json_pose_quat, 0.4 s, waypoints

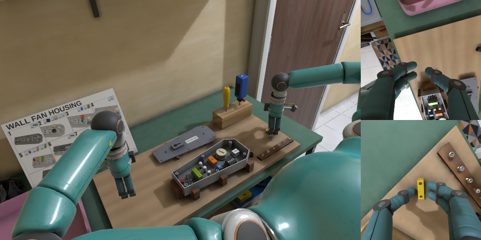R 444 -335 42, -2 2 -100, -76 65 3, 23, tips 0 -21 145, 12 19 147, -12 19 146. L 415 337 174, 0 0 -100, 95 -30 0, 16, tips 0 17 146, 12 -16 147, -12 -15 146. Base. Camera -51 397 736, 70 -38 -60, -53 -85 -7
{"right": {"position": [0.444, -0.335, 0.042], "rotation": [0.005, 0.417, -0.909, -0.014], "gripper": 0.023, "thumb": [0.000, -0.021, 0.145], "index": [0.012, 0.019, 0.147], "middle": [-0.012, 0.019, 0.146]}, "left": {"position": [0.415, 0.337, 0.174], "rotation": [0.000, 0.806, 0.592, 0.000], "gripper": 0.016, "thumb": [0.000, 0.017, 0.146], "index": [0.012, -0.016, 0.147], "middle": [-0.012, -0.015, 0.146]}, "base": [0.000, 0.000, 0.000]}

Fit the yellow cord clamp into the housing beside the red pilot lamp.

{"right": {"gripper": 0.013, "thumb": [0.000, -0.016, 0.145], "index": [0.012, 0.014, 0.147], "middle": [-0.012, 0.014, 0.146]}, "left": {"rotation": [0.000, 0.803, 0.595, 0.002], "gripper": 0.017}}
